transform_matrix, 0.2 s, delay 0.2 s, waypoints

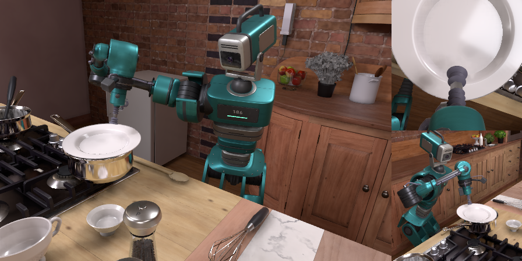R 385 -311 171, 23 -10 -97, 37 -91 18, 40. Camera 1048 70 442, -91 -21 -35, -24 97 6
matrix: 0.901 0.370 0.226 0.385 0.399 -0.912 -0.098 -0.311 0.169 0.178 -0.969 0.171; gripper: 0.040

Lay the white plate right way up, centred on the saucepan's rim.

matrix: 0.903 0.284 0.322 0.370 0.336 -0.934 -0.119 -0.305 0.267 0.216 -0.939 0.199
